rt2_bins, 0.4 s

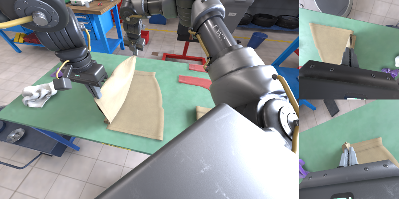R 717 -356 953, 38 -18 -91, -73 -66 -18, 4. L 433 -41 1033, 0 0 -100, 77 64 0, 2. Base. Head -35 52. Camera 112 -43 1339, 51 -35 -79, -57 -82 0

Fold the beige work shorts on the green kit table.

0 158 163 128 127 128 141 253 144 149 128 129 128 141 253 113 128 117 128 128
